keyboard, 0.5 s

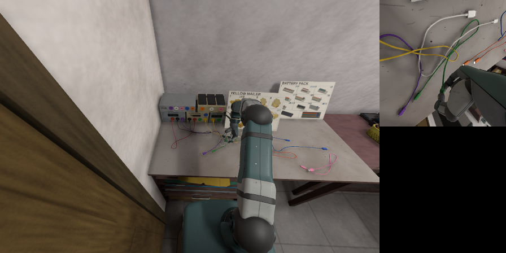R 234 685 495, -67 47 -57, 69 68 -25, 1, tips 18 35 105, 19 56 108, 6 45 63. Base. Camera 757, 0 74 68, 100 0 0

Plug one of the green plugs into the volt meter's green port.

> a7 r7 w28 i16 q31 j14 x1 index 1 -1 0
